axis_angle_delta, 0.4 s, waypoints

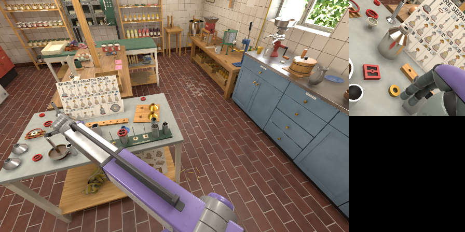R 821 244 147, 0 -1 -100, 98 -19 0, 45, tips 15 18 122, 24 77 123, 6 78 123, -8 31 79, -18 32 71. Base. Camera 25 124 833, 61 -43 -67, -57 -82 0

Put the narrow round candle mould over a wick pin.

position: 2.4 7.4 -2.2; rotation: 0.32 -0.17 0.93 1.4; gripper: 4.5; thumb: 0.0 0.0 0.0; index: 0.0 0.0 0.0; middle: 0.0 0.0 0.0; ring: 0.0 0.0 -0.1; little: 0.0 0.1 0.0
